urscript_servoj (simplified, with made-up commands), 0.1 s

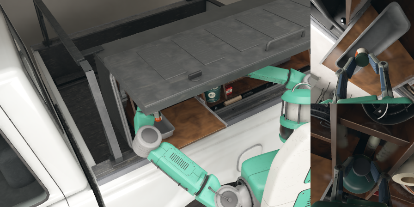R joints 110 5 90 63 70 57 45, 729 48 140, 77 31 -56, 38 -93 0, 40. L joints 125 42 70 70 -67 -103 -85, 574 397 99, 0 0 -100, 93 -36 0, 31. Torso joints 439. Base. Camera -637 643 1128, 77 -15 -62, -27 -96 -9
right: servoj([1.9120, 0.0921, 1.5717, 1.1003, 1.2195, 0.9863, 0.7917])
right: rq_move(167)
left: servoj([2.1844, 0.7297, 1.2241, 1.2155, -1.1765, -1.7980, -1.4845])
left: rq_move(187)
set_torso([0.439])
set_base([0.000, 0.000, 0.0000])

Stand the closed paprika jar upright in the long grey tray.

right: servoj([1.8879, 0.0883, 1.5570, 1.0974, 1.2109, 0.9723, 0.7977])
right: rq_move(188)
left: servoj([2.1783, 0.7213, 1.2233, 1.1989, -1.1768, -1.7982, -1.4926])
left: rq_move(255)
set_base([0.000, 0.000, -0.0001])
